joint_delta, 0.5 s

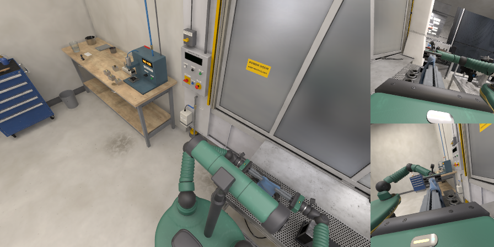R joints 71 95 92 86 -6 75 -86, 505 -170 304, 0 100 0, 100 0 -4, 3. L joints 46 67 66 102 44 49 -124, 506 -59 305, 0 -100 0, -100 0 4, 3. Torso joints 628. Base. Camera -260 -112 1442, 50 48 -72, 69 -72 -1

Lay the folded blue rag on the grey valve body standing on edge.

R372434419308574559746498 L378481390318518594857497 B500500500
